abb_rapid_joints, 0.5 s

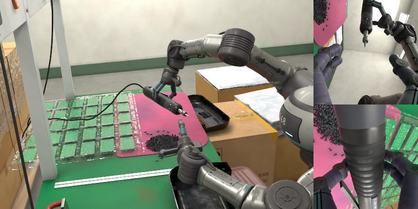R joints 129 -17 -61 92 -105 67 92, 403 -315 155, 39 2 -92, 86 34 37, 28, tips 0 -20 95, 8 20 96, -8 20 96. L joints 63 23 116 81 145 43 -75, 384 -69 148, -3 -100 3, 5 2 100, 52, tips 0 32 96, 8 -31 97, -8 -31 97. Torso joints 213. Camera 534 869 609, -9 -93 -37, -99 12 -6
T_ROB_R: MoveAbsJ [128.7,-16.8,-61.0,92.3,-105.2,66.8,91.6], vmax, fine, tool0;
T_ROB_R: g_MoveTo 28.5;
T_ROB_R: Set_thumb [0.0,-19.6,95.3];
T_ROB_R: Set_index [7.6,20.0,96.2];
T_ROB_R: Set_middle [-7.6,20.4,96.4];
T_ROB_L: MoveAbsJ [62.9,22.8,116.1,80.7,144.7,42.7,-75.0], vmax, fine, tool0;
T_ROB_L: g_MoveTo 51.8;
T_ROB_L: Set_thumb [0.0,32.0,96.1];
T_ROB_L: Set_index [7.6,-31.1,97.0];
T_ROB_L: Set_middle [-7.6,-31.1,97.0];
Set_torso [213.2];

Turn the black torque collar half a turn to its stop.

T_ROB_R: MoveAbsJ [138.3,-22.4,-43.6,91.5,-115.7,57.9,102.3], vmax, fine, tool0;
T_ROB_R: g_MoveTo 13.6;
T_ROB_R: Set_thumb [0.0,15.4,70.8];
T_ROB_R: Set_index [7.6,-11.2,80.9];
T_ROB_R: Set_middle [-7.6,-11.0,80.7];
T_ROB_L: MoveAbsJ [62.9,22.9,116.1,80.8,144.7,42.6,-74.9], vmax, fine, tool0;
T_ROB_L: g_MoveTo 52.7;
T_ROB_L: Set_thumb [0.0,32.1,96.1];
T_ROB_L: Set_index [7.6,-31.4,97.0];
T_ROB_L: Set_middle [-7.6,-31.4,97.0];
